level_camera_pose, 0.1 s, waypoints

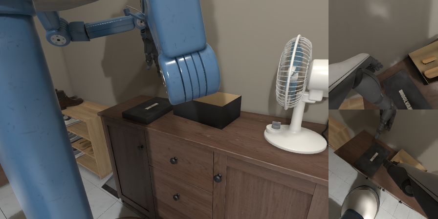R -93 152 810, -39 86 -32, 45 48 75, 42, tips 79 147 105, 38 204 137, 6 218 145, -25 206 139, -57 175 120. L -56 185 1165, -10 97 -23, -57 -24 -79, 136, tips 21 16 175, 30 -149 177, 6 -149 178, -18 -150 173, -40 -147 146. Camera 437, -3 37 93, 100 8 0
R477538453461586468545548575042t500500500i500500500m500500500r500500500l500500500 L486546541490597477443476421136t500500500i500500500m500500500r500500500l500500500

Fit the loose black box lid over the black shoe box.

R453546454451578461537559572042m500500501 L489556541491597479443477421136
